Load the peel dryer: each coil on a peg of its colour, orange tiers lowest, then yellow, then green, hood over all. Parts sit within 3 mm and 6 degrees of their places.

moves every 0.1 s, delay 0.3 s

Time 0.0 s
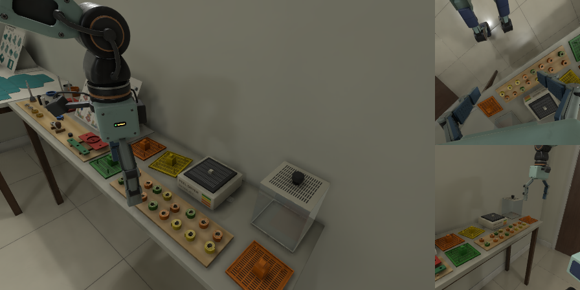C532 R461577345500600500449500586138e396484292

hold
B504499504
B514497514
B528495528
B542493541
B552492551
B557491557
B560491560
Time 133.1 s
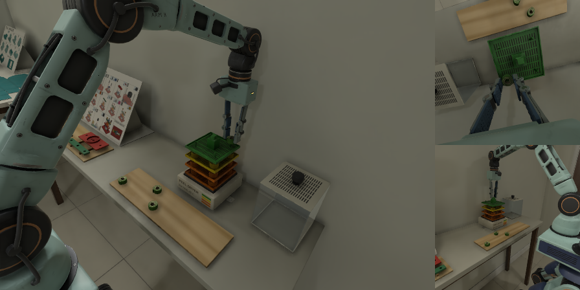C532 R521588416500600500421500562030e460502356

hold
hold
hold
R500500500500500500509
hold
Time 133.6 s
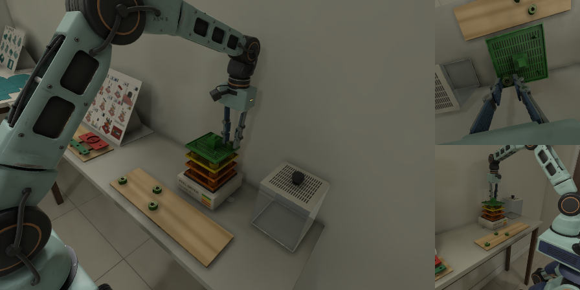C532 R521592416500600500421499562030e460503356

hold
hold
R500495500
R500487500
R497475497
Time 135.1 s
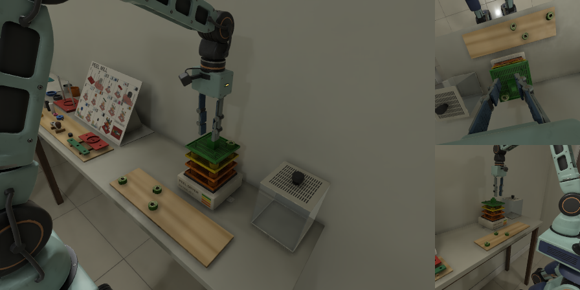C532 R500580404501600501421500561039e444489339

R462540498
R464542500500501500500
R466543502
R470545504
R474547505
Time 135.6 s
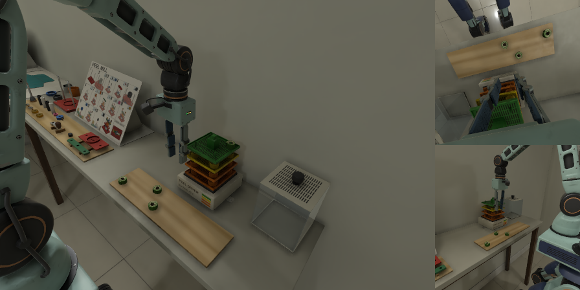C532 R477600400500600500421500561039e438487335

R482539504
R490529501
R497517501
R500507500
R500501500
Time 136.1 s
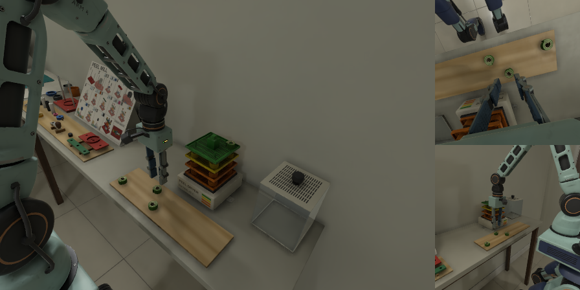C532 R462624402501600500422501562039e438491346

hold
hold
hold
R500504500
R500509500
R500512500
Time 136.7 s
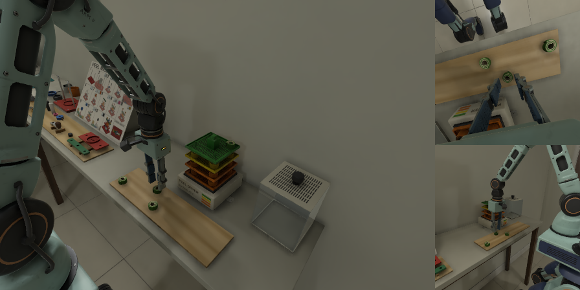C532 R461628402500600500422500562039e438492349

R500511500
R500508500
R500504499
R500501500
hold
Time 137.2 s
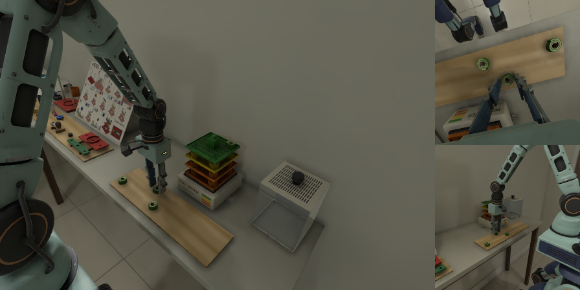C532 R461634402500600500422500562039e440494353

R500500501500500500489
hold
hold
hold
hold
R500500500500500500496
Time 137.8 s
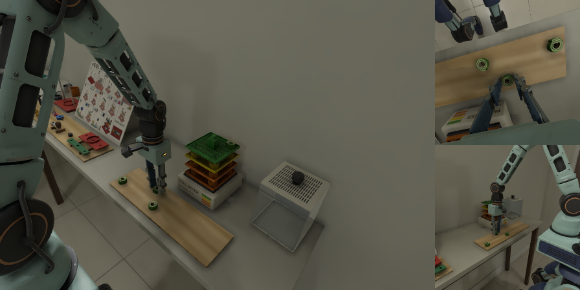C532 R461634402500600500422500562031e440495353

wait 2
R500493500
R500484500
R502472501
R504463502
R508457503
R512453504
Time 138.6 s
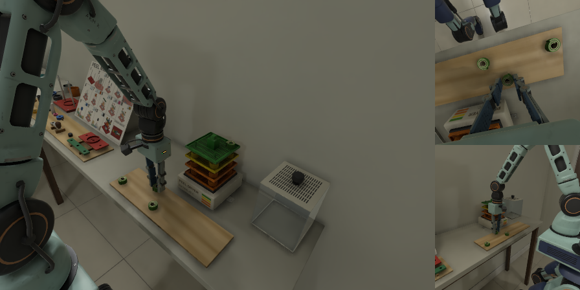C532 R461629402500600501422500562031e438492348

R516453505
R519454506
R522457507
R525459509
R529463511
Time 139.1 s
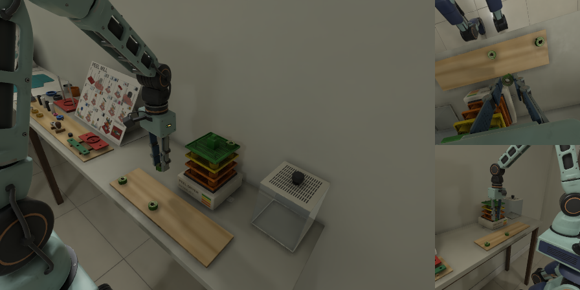C532 R467605404500600501422500562031e436487337

R533467512
R535478512
R535487511
R527498509
R517505505
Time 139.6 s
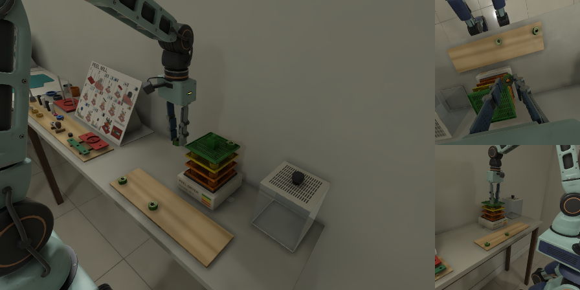C532 R480586409500600500422500562031e439487337

R508505503
R502502501
hold
hold
hold
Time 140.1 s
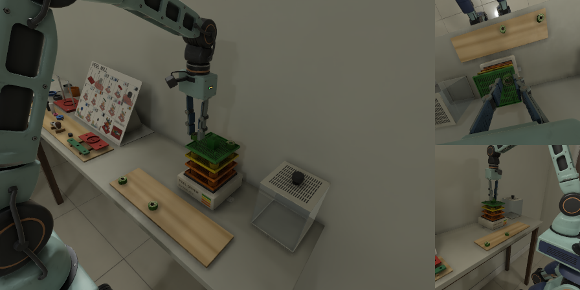C532 R492584413500600500422500562031e444491344

R499505499
R499510499
R500514499
R500515500
R500512500
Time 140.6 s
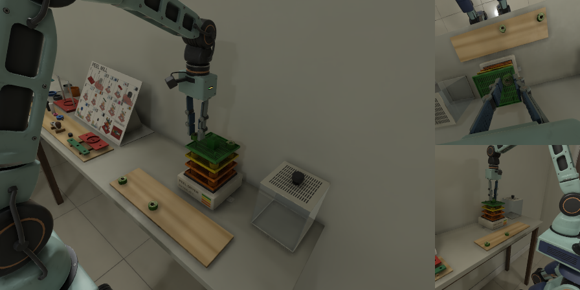C532 R492585413500600500422500562031e444491344

R500509500
hold
hold
hold
hold
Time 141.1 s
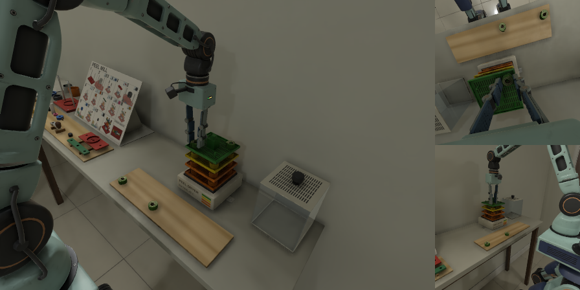C532 R492591413500600500422500562031e445491345

R500500500500500500510
R500500500500500500508
hold
hold
R500496500
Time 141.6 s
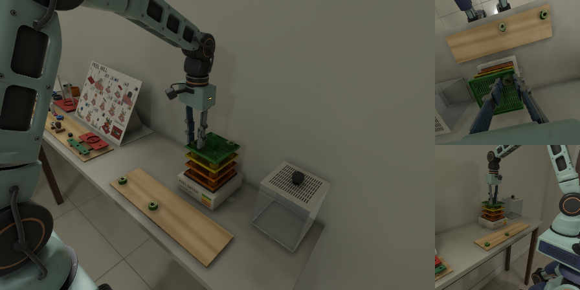C532 R492592413500600500422500562033e445491345

R499490499
R494486495
R486488487
R477496479
R470508473
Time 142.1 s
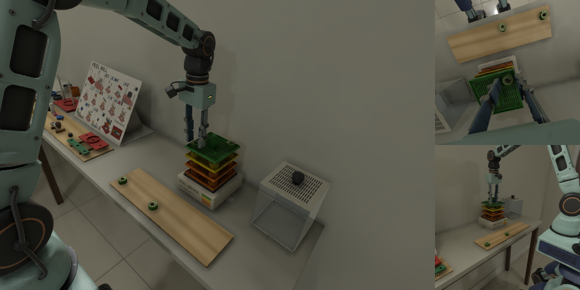C532 R492590412500600500422500562039e445491344

R467519471
R468528472
R472534474
R474538476
R477540479
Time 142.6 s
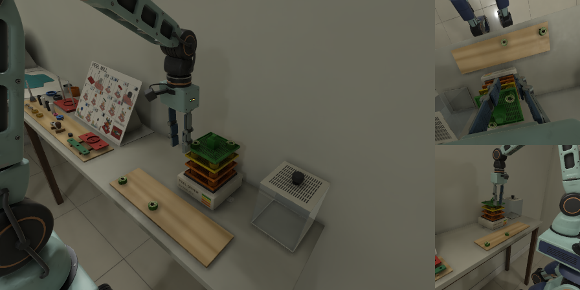C532 R479591401501600501422500562039e437486332

R479543481
R483543484
R487541487
R490536490
R494526495
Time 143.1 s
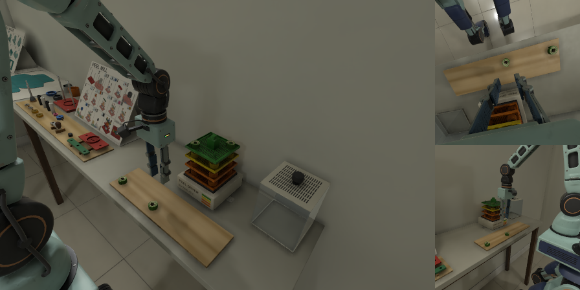C532 R465614388501600500422500562039e435485331

R498514498
Re499502506
R500501500
hold
hold
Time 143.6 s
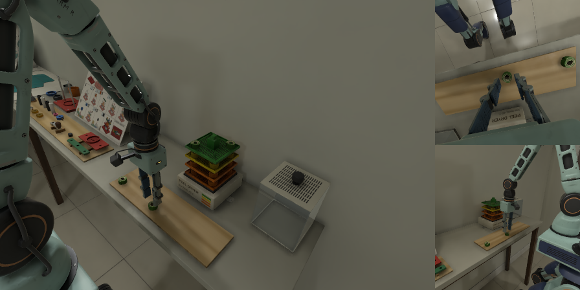C532 R461628384500600500421500562039e438488338

hold
R500504500
R500509500
R500511500
R499511500
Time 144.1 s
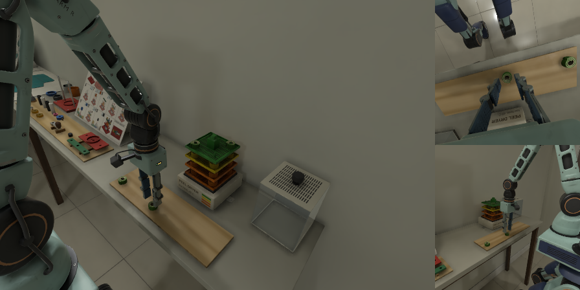C532 R461629384500600500421500562039e437488339

R499508500
R500504500
hold
hold
R500500500500500500489
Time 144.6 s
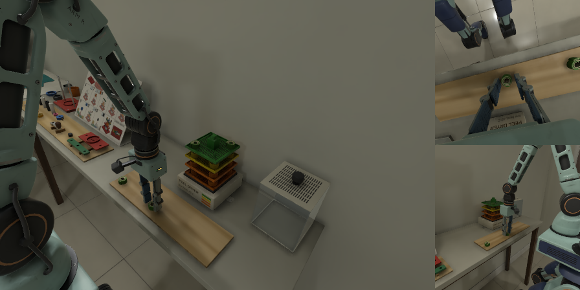C532 R461634384500600500422500562039e439490343

hold
hold
hold
hold
R500500500500500500496
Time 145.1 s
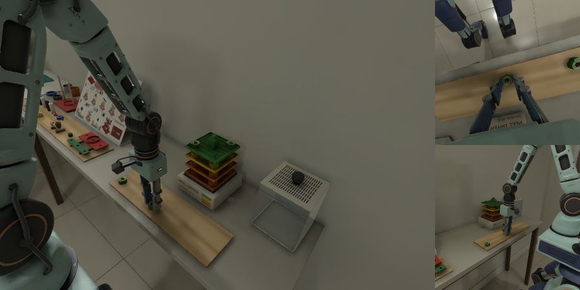C532 R461634384500600500422500562031e439490344

hold
hold
R501492500
R502481501
R509469503
R517460506
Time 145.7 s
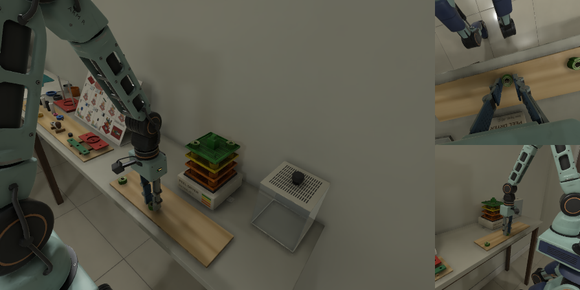C532 R461634384500600500422500562030e439489342

R524455508
R528453509
R530456510
R533457511
R536458512
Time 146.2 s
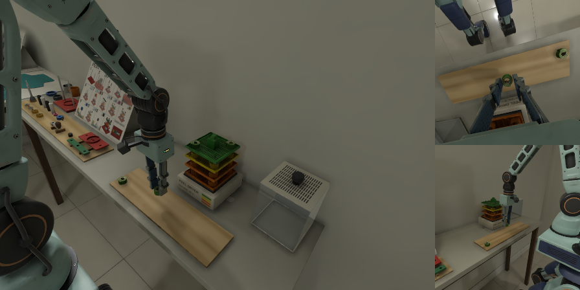C532 R469614387500600500422500562030e436485330

R537461512
R539465514
R543469514
R544477514
R540486513
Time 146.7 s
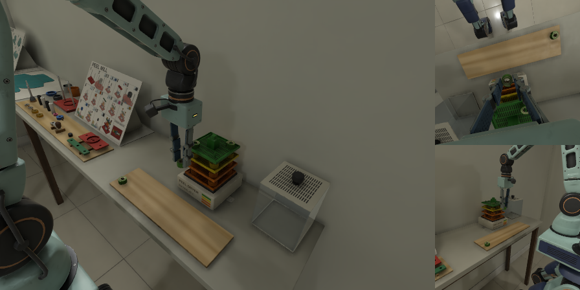C532 R486593392500600500422500562030e438485330

R530497510
R518506506
R508506503
hold
hold
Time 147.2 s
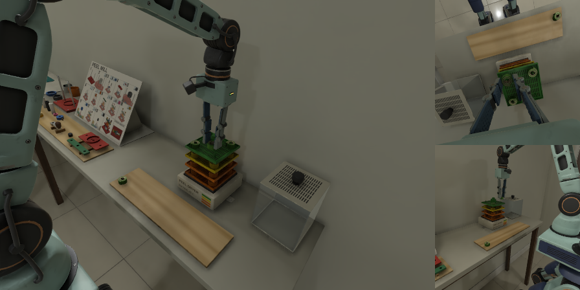C532 R506582399499600500422500562030e447490339

hold
hold
R500505499
R500510499
R500513499
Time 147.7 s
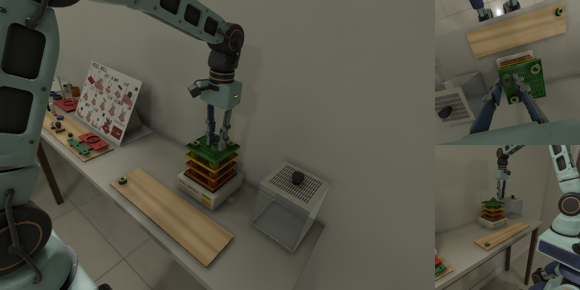C532 R508584400500600500422500562030e448490341

R500514500
R500513500
R500509500
R500504500
R500501500
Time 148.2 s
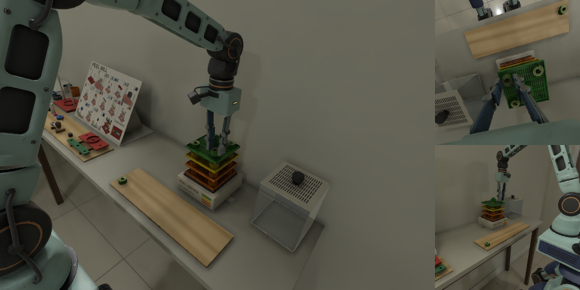C532 R508589400500600500422500562030e449491342

hold
hold
R500500500500500500510
R500500500500500500508
hold
hold
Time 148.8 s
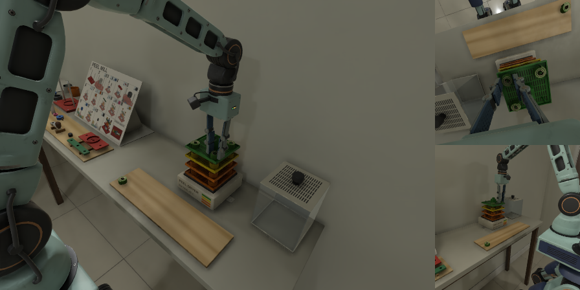C532 R508592400500600500422500562030e449491342

R499496500
R499488500
R491483501
R476484504
R461491507
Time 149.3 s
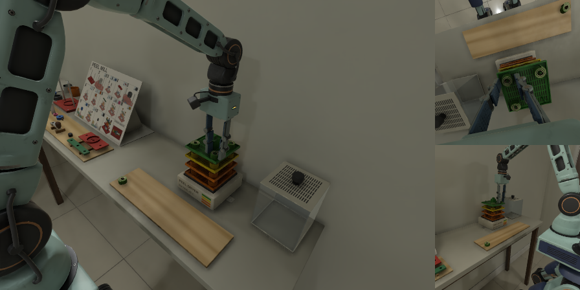C532 R508590400500600500422500562038e449491342

R451500507
R447508508
R448513508
R449517508
R449521508
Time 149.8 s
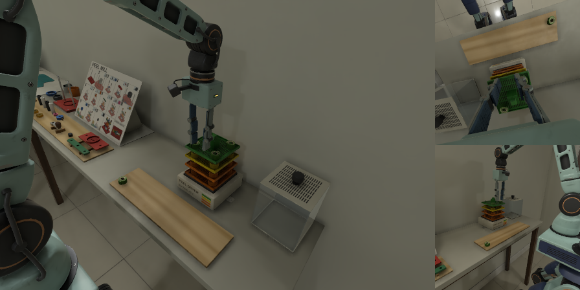C532 R493585402501600500422500562038e442487336

R450524508
R453527507
R454529507
R455531507
R456534507
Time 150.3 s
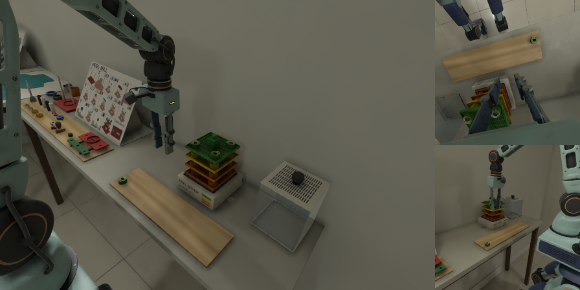C532 R465595406501600500422501562038e435486334

R459535506
R461537505
R465537505
R473532504
R484524502e493508517
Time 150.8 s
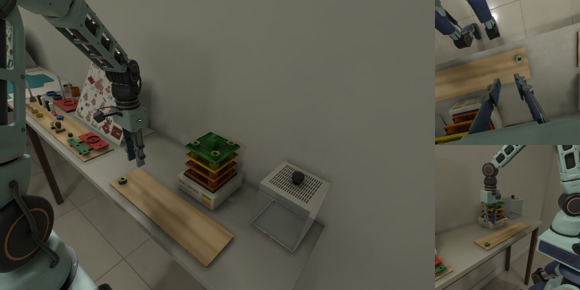C532 R439615410501600500422501562038e430489345

R492515501e495505510
Re499502504
hold
R500499500500500501500
R500500500
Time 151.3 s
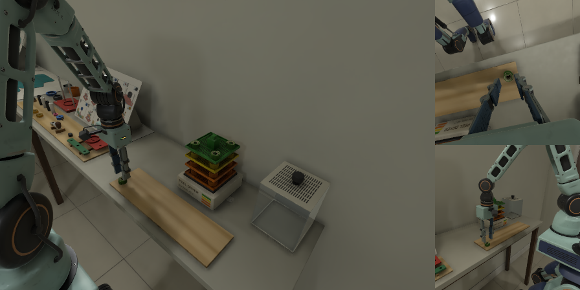C532 R429628411501600500422501562038e426493353

hold
hold
R500504500
R500509500
R500512500
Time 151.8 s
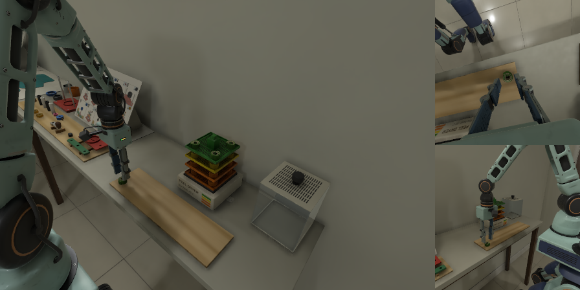C532 R429628411500600500422500562038e427493353

R500511500
R500508500
R500504500
R500502500
hold
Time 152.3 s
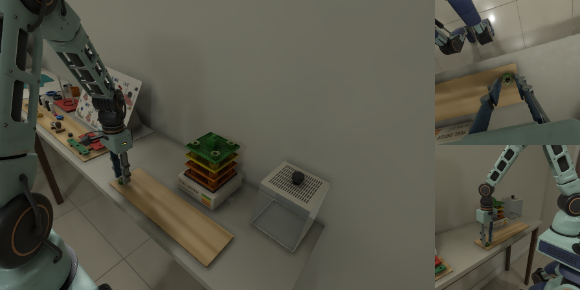C532 R429633411500600500422500562038e427495356

R500500500500500500489
hold
hold
hold
hold
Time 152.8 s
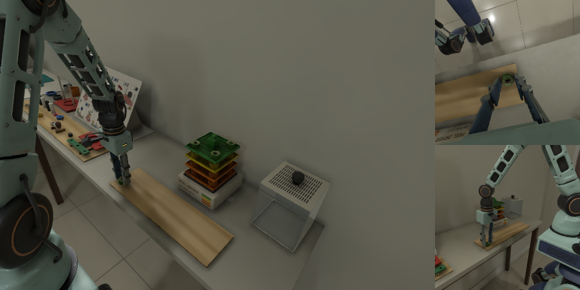C532 R429634411499600500422500562033e427496357

R500500500500500500496
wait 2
R501492500
R503482500
R512471503
R523464506
R533460508
R537462508
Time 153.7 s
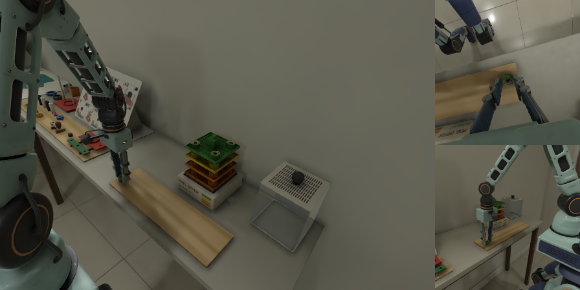C532 R429630411500600500422500562031e427494354

R540463509
R541466509
R543467509500500499500
R545468510
R544471510
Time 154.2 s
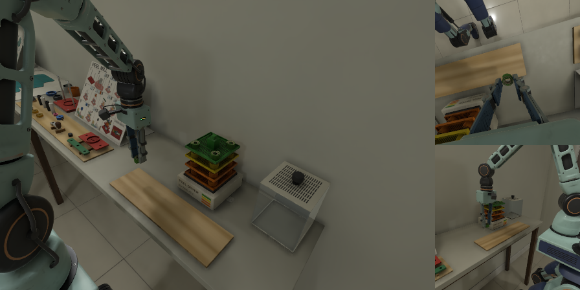C532 R446610415499600500422499562031e432490345

R545472511
R546474511
R548474511
R550478510
R551481511
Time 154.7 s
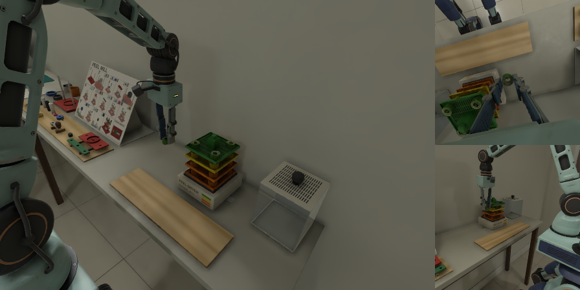C532 R470593421500600500422500562031e439491346

R548487511
R542495510
R529504507
R516510504
R506508501
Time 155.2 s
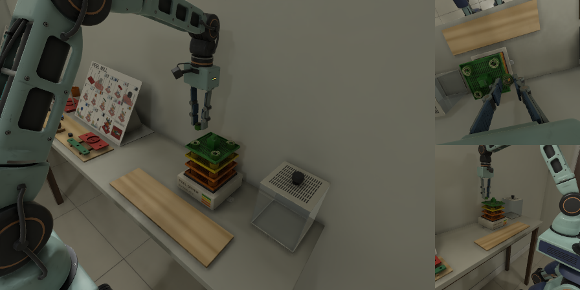C532 R496581427499600500422500562031e450497354

hold
R500500500
hold
hold
hold
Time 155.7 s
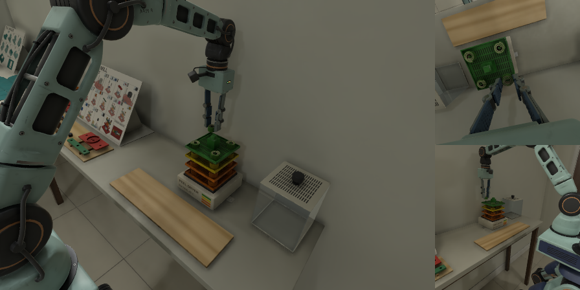C532 R505584429500600500422500562031e454502358

R500505500
R500510500
R499513500
R499513500
R500512500
R501509500
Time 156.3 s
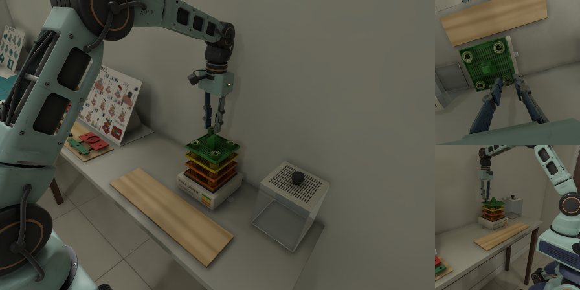C532 R505587429500600500422500562031e455502359

R500504500
hold
hold
hold
R500500500500500500510
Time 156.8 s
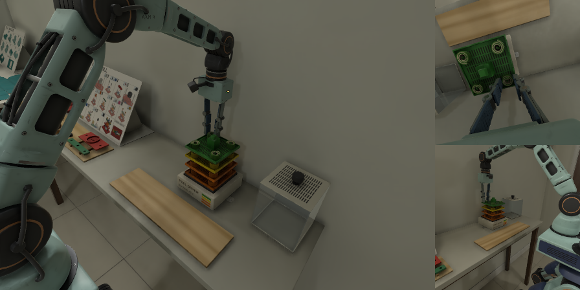C532 R505591429500600500422500562031e455503359

R500500500500500500508
hold
hold
R500499500
R500492500
R502483498
